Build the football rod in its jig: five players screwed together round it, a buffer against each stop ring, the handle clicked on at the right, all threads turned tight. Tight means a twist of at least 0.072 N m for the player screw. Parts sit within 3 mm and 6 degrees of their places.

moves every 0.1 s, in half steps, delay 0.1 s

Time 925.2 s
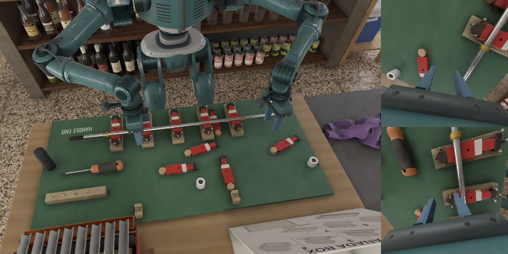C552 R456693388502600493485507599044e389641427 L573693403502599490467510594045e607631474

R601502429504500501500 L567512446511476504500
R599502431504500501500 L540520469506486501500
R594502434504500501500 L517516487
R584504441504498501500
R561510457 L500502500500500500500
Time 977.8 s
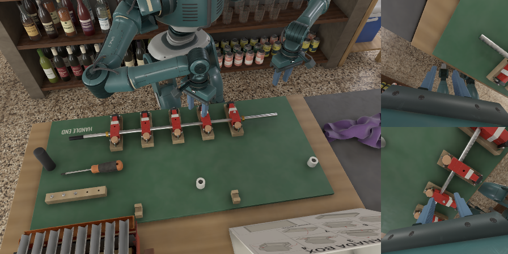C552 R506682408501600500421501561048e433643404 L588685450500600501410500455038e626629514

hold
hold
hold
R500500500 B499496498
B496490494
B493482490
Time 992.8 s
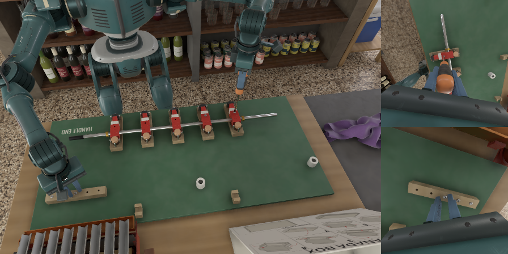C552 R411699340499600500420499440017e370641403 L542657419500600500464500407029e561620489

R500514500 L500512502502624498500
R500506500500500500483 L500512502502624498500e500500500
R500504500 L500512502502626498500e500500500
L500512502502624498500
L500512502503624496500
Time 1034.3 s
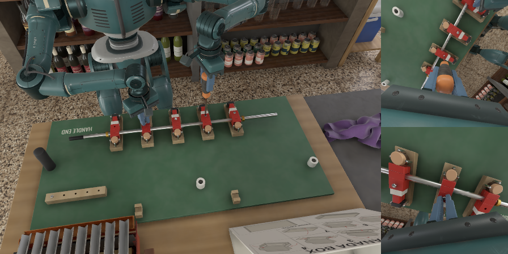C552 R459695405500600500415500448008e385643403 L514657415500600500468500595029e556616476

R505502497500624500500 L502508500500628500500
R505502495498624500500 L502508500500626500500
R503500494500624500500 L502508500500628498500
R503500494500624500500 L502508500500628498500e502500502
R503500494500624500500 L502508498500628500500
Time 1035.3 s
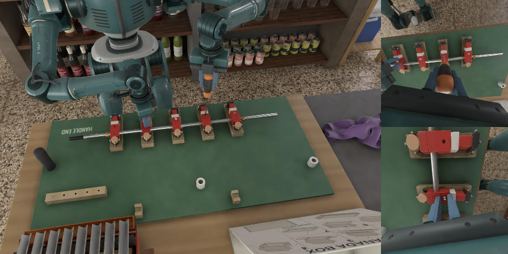C552 R460695405500600501466499594016e386652406 L515657415500600500598500481029e556619476

L498492500500390500500
L498494500498378500500e501486504
L498498500498374500500
R500498500 L498498500500376500500
R498482498500498500500 L498500500500376502500
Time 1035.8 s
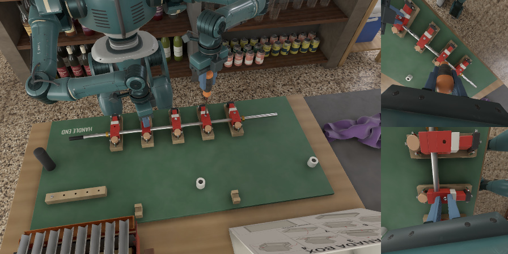C552 R460695405500600500466500594016e386652406 L515656415500600500572500569029e556617476

R491470492500492500500 L498500500500376500500
R473476472500478500500 L500500500500376500500
R450490450500462500500 L498500498500374500500
R430502428500446500500 L498500498500376500500e500488502
R416508415500436500500 L500500498500376500500
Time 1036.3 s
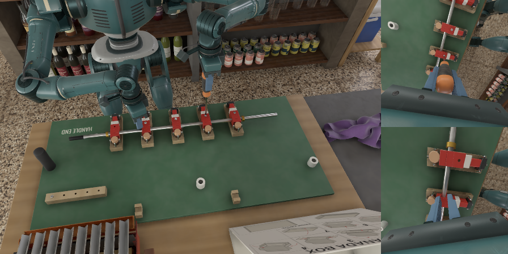C552 R453690397500600500448500585016e381649405 L514656415500600500470500595029e555617475

R410512408500432500500 L500498498500376500500
R412510408500430500500 L500500498500374500500
R411512410500430500500 L500500498500376500500
R410510408500430500500 L502500498498374500500
R412510408500430500500 L502500500498376500500
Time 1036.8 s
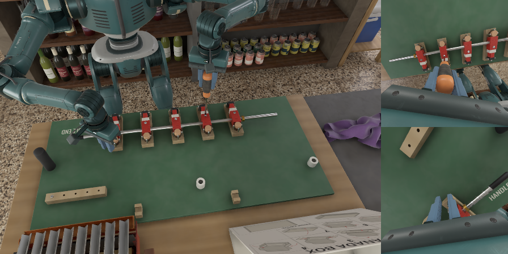C552 R429693374500600501408500540016e363644404 L515656414500600500401500515029e555615475

R412510408498428500500 L502500500500374500500e501488504
R411512410498430500500 L502500500500376500500
R410510408498430500500 L502498500500374500500
R413510410500432500500 L502500500500376500500
R418510415498434502500 L502502500500374500500
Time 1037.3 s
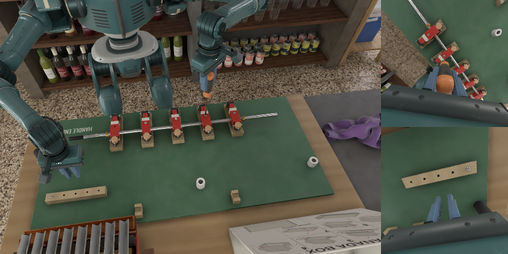C552 R406696350500600501402500479016e355640405 L515656414500600500443500418029e555613476

R435508433498446502500 L502508500500374500500
R456504453498462500500 L500514502500392500500
R480502478500480500500 L500512502500476500500e502500502
R493502493 L500510500500564500500e502500502
L500508498502614502500e500502500
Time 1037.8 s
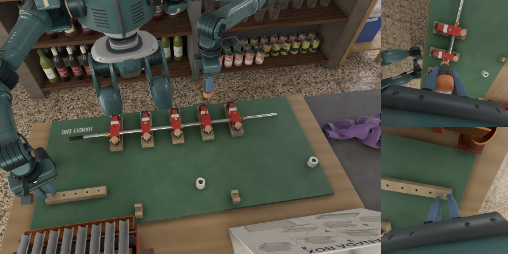C552 R393697338500600500415500447016e359638404 L515657415501600500506500400029e555613476

L500508498502618500500
L498508500500578500500
hold
hold
hold
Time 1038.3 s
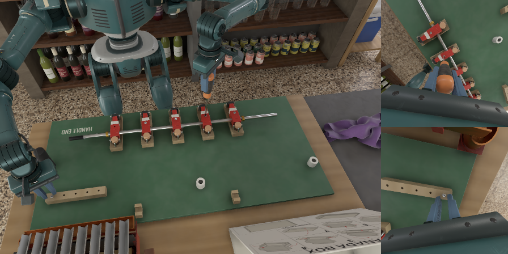C552 R393697338500600500415500447016e359638404 L515657414501600500445500417029e555613476

R502508498 L500508500500552500500
R502516498 L498508500500602500500
R502522498 L498508500502624500500
R502520500 L498508500502626500500
R502512500498500500500 L500508500502628500500
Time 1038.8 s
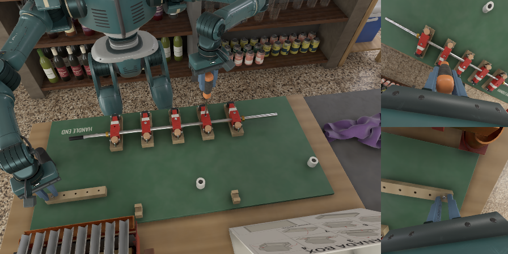C552 R393700337500600500415500447016e360639404 L515657414501600500405501469029e555614476

R500504500498500500484 L500508502500628500500e502504502
L500508502500628500500e502504502
L500508502500628500500e502504502
L500508502502626500500
L500508502502628500500
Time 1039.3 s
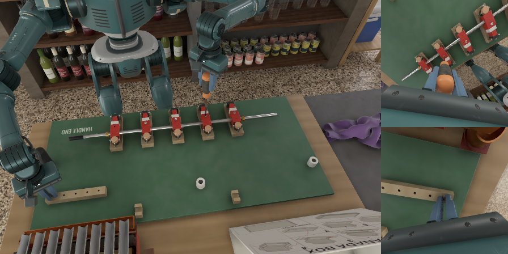C552 R393701338500600499415500447008e359639404 L514657415500600499430500572029e555615476

L502508502500630500500
L502508502500628500500
L502508500500626498500
R500500498 L502508500500628498500e500502500
R500482498 L502508500500626498500e502504502
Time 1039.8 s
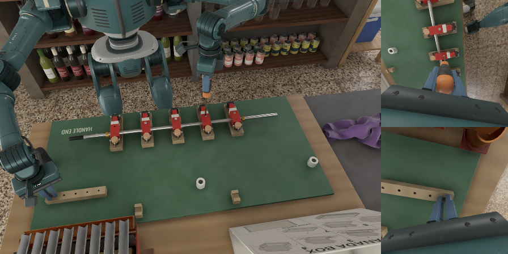C552 R393701338500600499415500447008e359639404 L514657415500600500534500594029e556617476

R500462500500498500500 L502508498500628500500e502504502
R504448509500484500500 L502508498500628500500
R512454521502466500500 L502508498500628500500
R524470537502438500500 L502508498500628500500
R531488551500412500500 L502508498500616500500
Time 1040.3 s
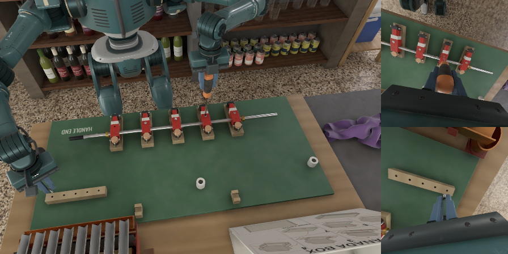C552 R395691340500600500425500434008e356636404 L515657415500600500600500510029e556618476

R534498559500398500500 L500500500500562500500
R537498562502392500500 L500492500500502500500
R539498562502390500500 L498492500500456500500
R537498562500390500500 L498494500498430500500e501488504
R537498564500390500500 L498498502500408500500
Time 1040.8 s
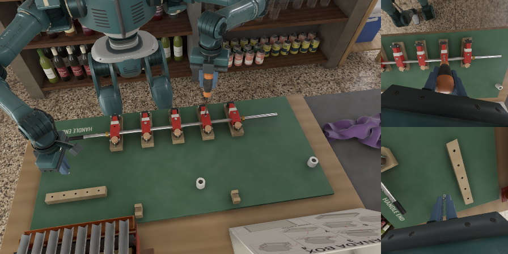C552 R404690356500600499509499400008e350635406 L515656415500600500600500493029e556619475

R537496562502390500500 L500498502500392500500
R539496562502390500500 L500500500500384500500
R539498562502392500500 L498500500500382500500
R539498562500392500500 L498500500500382500500
R539498562500390500500 L498500500498382500500
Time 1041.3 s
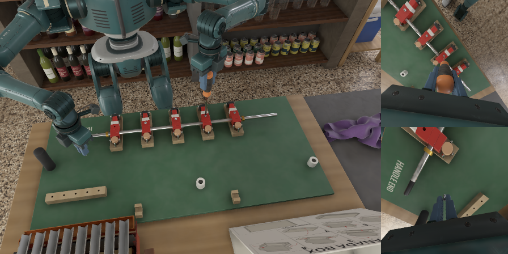C552 R415689372500600499588500453008e348635407 L515656415500600500561500579029e556617476

R539498562500390500500 L498500498498382500500e500488502
R539498562502390500500 L498500498500382500500
R539498562502392500500 L500498498500384502500
R539498564502392500500 L500500498500382502500
R537496562500394500500 L500500498500382500500
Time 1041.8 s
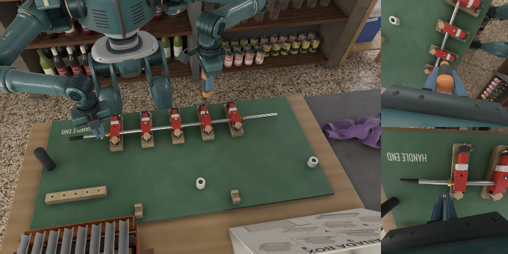C552 R425689388500600500588500548008e352635406 L514656415500600500462500592029e555615476

R536496558500400500500 L500500500500384500500
R528498546500420500500e524490492 L500500500500382500500
R520498532500446500500 L502504498500382500500
R509500516500472500500 L500510498500384500500
L500514500500398500500
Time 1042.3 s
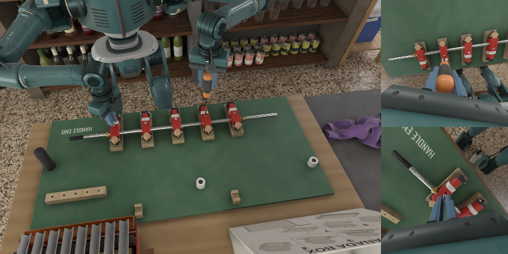C552 R433688400500600499536500593008e357634404 L515657414500600500401500513029e555614476

R500500500 L500510500500476500500e500500500
L500510500500554500500e500502500
L500510500500560500500e500502500
L500508500500528500500
hold
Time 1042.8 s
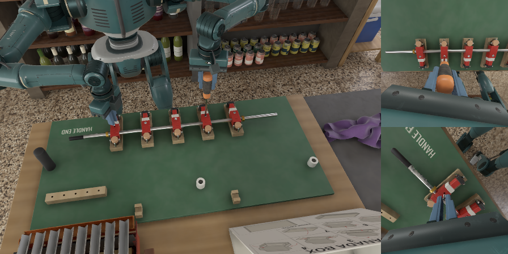C552 R433688400500600500535500594008e358634403 L514657414500600500401500511029e555614476

hold
R500508500 L500508500500548500500
R500518502 L500508502500594500500
R500522502 L500508502500616500500
R500522500 L500508502500620500500
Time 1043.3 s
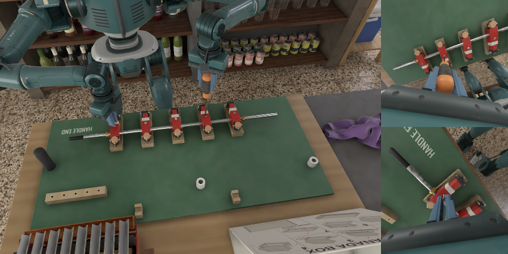C552 R433690401500600500535500594008e358635404 L514657415500600499414500550029e555615476

R498520498 L500508500500620500500
R500520500 L502508500500620500500e502504502
R500512500 L502508500500618500500e502504502
L502508500500612500500e502506502
L500508500500574500500e500504500
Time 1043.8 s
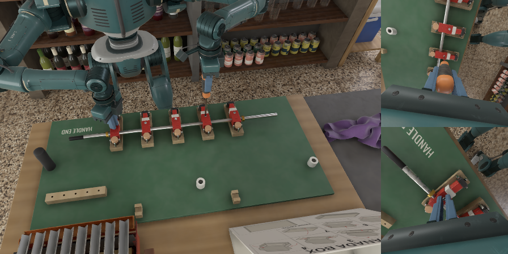C552 R432694401500600499535500594008e358637404 L514657415500600500499500600029e556616476

L500508500500534500500
hold
L500508498500504500500
R500504500500500500510 L500508498500510500500
R500504498500500500505 L502508500500548500500
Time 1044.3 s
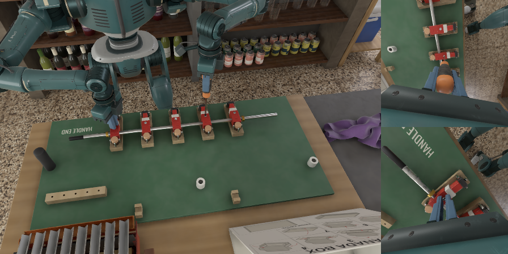C552 R432694401500600499535500594008e358637404 L514657415500600500521500598029e556616476

L502508500500592500500
R502500498 L502508500500616500500
R502500498502508500487 L502508500500620500500
R500500498502548498500 L502508498500620500500
R500500498500584498500 L502508498500614500500e502504502
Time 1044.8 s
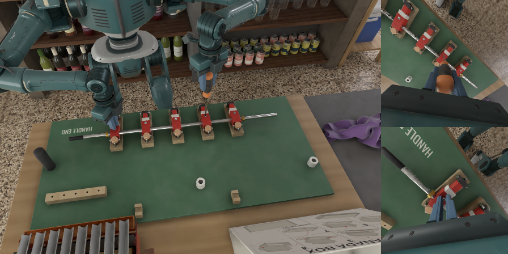C552 R433694401500600500540500592008e358637404 L515657415500600500586500551029e556618476

R500500498500568500500 L500508498500576500500e502502502
L500508500e502500502
hold
R500500498500500500500 L500508500498506500500
hold
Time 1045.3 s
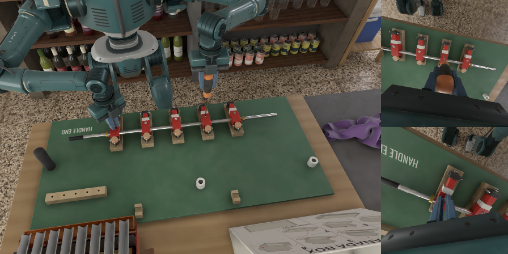C552 R432694401501600500571500571008e358638404 L515657415500600500599500512029e556618476

hold
R500500498500548500500 L500498498500490500500
R498502498500596500500 L500488498500474500500
R498502498500620500500 L496476497500460500500
R498502500500624500500 L490468498500450500500
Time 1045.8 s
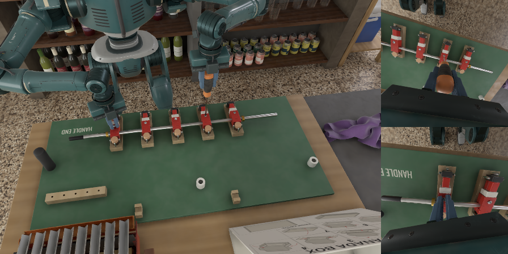C552 R432695400501600500594499535008e357639405 L515656415500600500597500523029e556617476

R498502500500624500500 L482476497500428500500
R498504500500622500500 L478488496500404500500
R500504500500622500500 L476498496500392500500e492490488
R500504502500622500500 L476500496498390500500e492484490
R500504502500622500500 L476500496498390500500
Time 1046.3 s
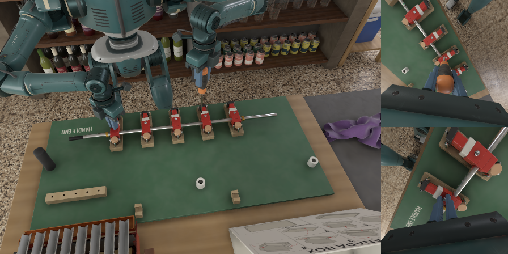C552 R432695401500600500574500432008e357643406 L510652414500600500554500584029e554614473

R500502502500622500500 L476500496500388502500
R502502502500620500500 L476502496500388502500
R502502502500620500500 L476500496500388500500
R502502500500622500500 L476500496500390500500
R504502501500622498500 L476500496500390500500e490486488
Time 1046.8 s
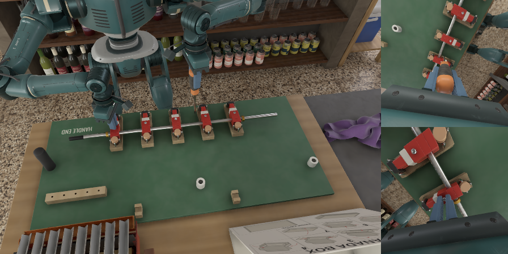C552 R432695401499600499474499403008e358648407 L504652413500600500458500591029e551612470

R504502501500620498500 L476502496500390500500e490482490
R504502501500622500500 L476500496498388500500
R504502501500622500500 L476500496500388500500
R504502499500622500500e500498500 L476500496500388502500
R504502499500622498500 L474500495500388500500
